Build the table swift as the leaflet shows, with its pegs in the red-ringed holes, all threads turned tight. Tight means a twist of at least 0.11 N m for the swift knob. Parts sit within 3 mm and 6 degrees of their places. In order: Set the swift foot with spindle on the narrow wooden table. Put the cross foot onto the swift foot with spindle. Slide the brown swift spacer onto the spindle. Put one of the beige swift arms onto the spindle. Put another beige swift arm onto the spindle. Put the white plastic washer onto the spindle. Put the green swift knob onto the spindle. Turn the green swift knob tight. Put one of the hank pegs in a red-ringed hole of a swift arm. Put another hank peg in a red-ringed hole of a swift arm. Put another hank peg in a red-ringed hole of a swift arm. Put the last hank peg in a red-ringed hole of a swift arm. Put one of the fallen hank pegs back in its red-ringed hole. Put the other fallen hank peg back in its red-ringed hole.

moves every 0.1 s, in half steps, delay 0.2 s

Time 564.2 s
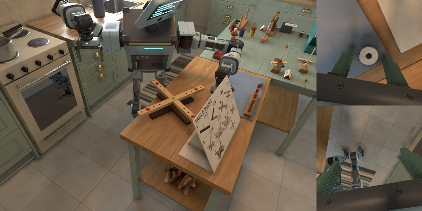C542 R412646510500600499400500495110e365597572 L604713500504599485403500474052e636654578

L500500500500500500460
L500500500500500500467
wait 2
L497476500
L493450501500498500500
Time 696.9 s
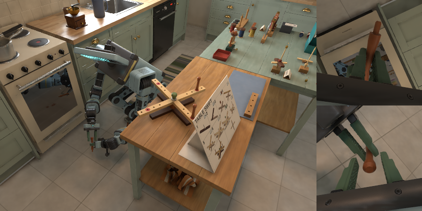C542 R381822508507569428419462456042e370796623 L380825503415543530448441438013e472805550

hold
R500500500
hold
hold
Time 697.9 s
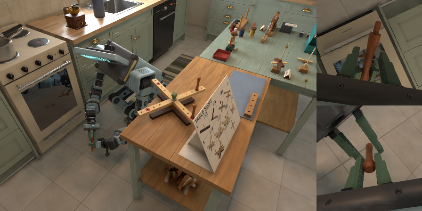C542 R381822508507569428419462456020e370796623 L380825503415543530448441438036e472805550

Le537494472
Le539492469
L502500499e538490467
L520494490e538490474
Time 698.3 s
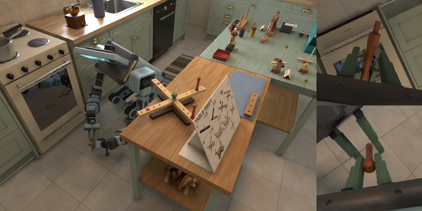C542 R381822508507569428419462456020e370796623 L380825504415544530448441438036e479804544

L542490481
L563506493501508496500
L576532516500518487500
L575554540499522482500
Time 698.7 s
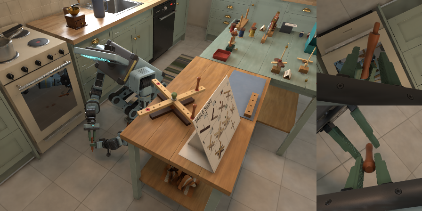C542 R381822508507569428419462456020e370796623 L386824501415544530447442438036e487802540

L568566557497526478500
L564572564499528475500
L564572564499528477500
L564570566499528477500
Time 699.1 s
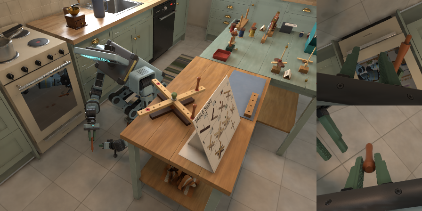C542 R381822508507569428419462456020e370796623 L402836511429556544430450450036e497801541

L561566569499528477500
L556562575499526477500
L550556583499524477500
L544548589498524480500
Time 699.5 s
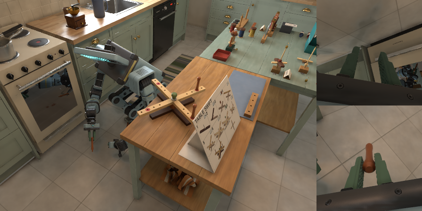C542 R381822508507569428419462456020e370796623 L415851526450566556413463466036e503800543

L541542592499522482500
L534536596499520484500
L527530601500518485500
L521522602500518485500
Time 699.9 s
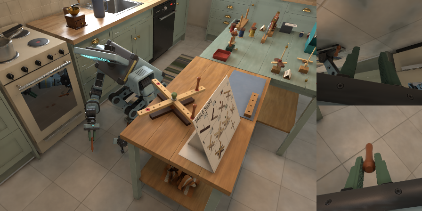C542 R381822508507569428419462456020e370796623 L424861543469573561405475481036e506801547

L519520603500516485500
L517518604500514487500
L517518604500516487500
L516518602498516486500
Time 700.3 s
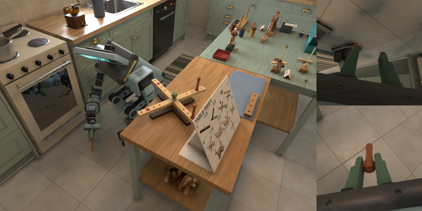C542 R381822508507569428419462456020e370796623 L429867565485575564401486494036e507802555

L516518600498514488500
L516514585499512490500
L511510564500510492500
L507506536501506496500
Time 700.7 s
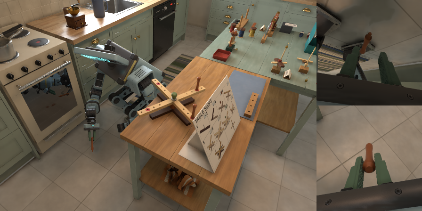C542 R381822508507569428419462456020e370796623 L433871590502577564400497506036e505804566

hold
hold
hold
L500500500e499500490
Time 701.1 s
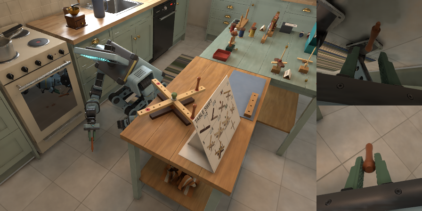C542 R381822508507569428419462456020e370796623 L434872597506576564401500510036e504805568

Le499498469
Le497496449
Le496494440
Le493494442
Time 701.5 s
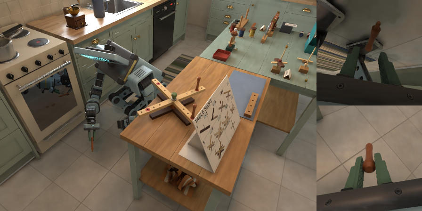C542 R381822508507569428419462456020e370796623 L434872597506577564401500510036e504804562

Le489492443
Le487490443
Le484490446
L499504504500500500500e483492457
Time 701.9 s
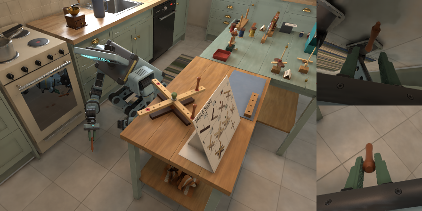C542 R381822508507569428419462456020e370796623 L434872597506577564401500510036e502802549

L498520520496500501500e482502489
L497534532494500500500
L499534532
L499530523498500501500
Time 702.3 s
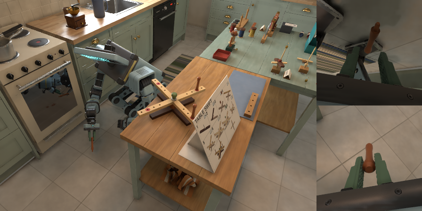C542 R381822508507569428419462456020e370796623 L434875600506578562401500510036e499802544

L499526517
L502522514498500501500
L502520514
L502520512
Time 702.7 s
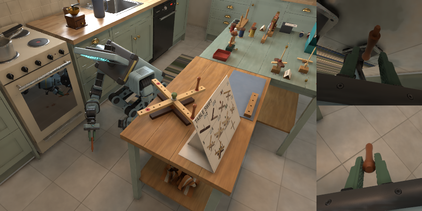C542 R381822508507569428419462456020e370796623 L434882605506579561401500510036e496804550

L500512506
hold
L500500500
hold
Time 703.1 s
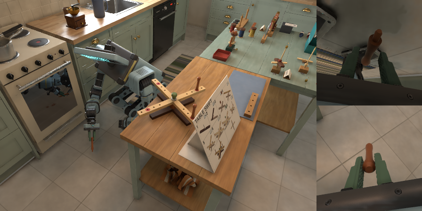C542 R381822508507569428419462456020e370796623 L434885607506579561401500510036e495805552

hold
hold
L500500500500500500474
hold
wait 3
